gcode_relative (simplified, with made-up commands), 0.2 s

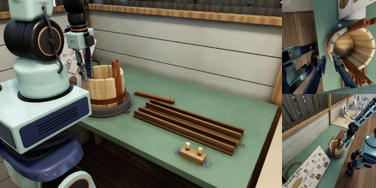R 295 144 194, 6 2 -100, 98 19 6, 26. Base. Camera -274 -572 545, 71 54 -45, 60 -80 -1

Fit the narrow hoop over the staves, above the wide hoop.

G91 G1 X0.0 Y0.0 Z0.0 A0.0 B0.0 C0.0 S26.9
